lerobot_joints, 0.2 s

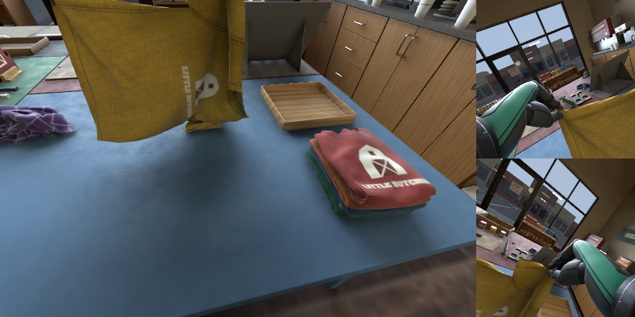R joints 120 30 -70 99 39 -83 68, 644 -41 374, 60 7 -79, 80 -6 60, 0, tips 15 40 125, 22 52 126, 4 51 126, -12 47 121, -28 49 109. L joints 113 66 -69 96 77 -47 34, 671 267 339, 52 -32 -79, -83 4 -56, 0, tips 15 -40 125, 23 -51 126, 3 -50 125, -13 -47 122, -28 -48 110. Torso joints 141. Base. Head -6 30. Camera 205 -9 378, 70 -9 -71, -10 -99 3
{"right_j1.pos": 119.7, "right_j2.pos": 29.8, "right_j3.pos": -69.8, "right_j4.pos": 99.2, "right_j5.pos": 38.9, "right_j6.pos": -83.0, "right_j7.pos": 67.8, "right_grip.pos": 0, "right_thumb_x.pos": 14.5, "right_thumb_y.pos": 39.6, "right_thumb_z.pos": 125.3, "right_index_x.pos": 22.1, "right_index_y.pos": 52.0, "right_index_z.pos": 126.2, "right_middle_x.pos": 3.9, "right_middle_y.pos": 50.8, "right_middle_z.pos": 125.8, "right_ring_x.pos": -12.3, "right_ring_y.pos": 47.3, "right_ring_z.pos": 121.5, "right_little_x.pos": -27.7, "right_little_y.pos": 49.0, "right_little_z.pos": 108.7, "left_j1.pos": 113.4, "left_j2.pos": 66.3, "left_j3.pos": -69.3, "left_j4.pos": 96.3, "left_j5.pos": 76.9, "left_j6.pos": -46.8, "left_j7.pos": 33.6, "left_grip.pos": 0, "left_thumb_x.pos": 14.9, "left_thumb_y.pos": -39.7, "left_thumb_z.pos": 125.0, "left_index_x.pos": 23.0, "left_index_y.pos": -50.8, "left_index_z.pos": 125.9, "left_middle_x.pos": 3.3, "left_middle_y.pos": -50.0, "left_middle_z.pos": 125.2, "left_ring_x.pos": -12.7, "left_ring_y.pos": -46.8, "left_ring_z.pos": 121.7, "left_little_x.pos": -27.5, "left_little_y.pos": -48.5, "left_little_z.pos": 109.6, "t1.pos": 141.2, "forward.pos": 0.0, "left.pos": 0.0, "turn_left.pos": 0.0, "pan.pos": -6.0, "tilt.pos": 29.9}

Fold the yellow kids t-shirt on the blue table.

{"right_j1.pos": 121.7, "right_j2.pos": 29.1, "right_j3.pos": -69.5, "right_j4.pos": 96.6, "right_j5.pos": 38.1, "right_j6.pos": -82.3, "right_j7.pos": 66.9, "right_grip.pos": 0, "right_thumb_x.pos": 16.8, "right_thumb_y.pos": 60.7, "right_thumb_z.pos": 117.0, "right_index_x.pos": 20.0, "right_index_y.pos": 39.2, "right_index_z.pos": 121.2, "right_middle_x.pos": 4.5, "right_middle_y.pos": 46.1, "right_middle_z.pos": 123.6, "right_ring_x.pos": -12.3, "right_ring_y.pos": 47.2, "right_ring_z.pos": 121.5, "right_little_x.pos": -27.7, "right_little_y.pos": 49.3, "right_little_z.pos": 109.2, "left_j1.pos": 113.9, "left_j2.pos": 62.8, "left_j3.pos": -67.1, "left_j4.pos": 90.0, "left_j5.pos": 82.7, "left_j6.pos": -45.1, "left_j7.pos": 25.9, "left_grip.pos": 0, "left_thumb_x.pos": 16.8, "left_thumb_y.pos": -59.7, "left_thumb_z.pos": 117.6, "left_index_x.pos": 20.1, "left_index_y.pos": -38.8, "left_index_z.pos": 121.4, "left_middle_x.pos": 4.1, "left_middle_y.pos": -44.4, "left_middle_z.pos": 122.5, "left_ring_x.pos": -12.6, "left_ring_y.pos": -47.2, "left_ring_z.pos": 121.6, "left_little_x.pos": -27.4, "left_little_y.pos": -49.2, "left_little_z.pos": 109.5, "t1.pos": 141.3, "forward.pos": 0.0, "left.pos": -0.1, "turn_left.pos": 0.0, "pan.pos": -6.0, "tilt.pos": 29.9}
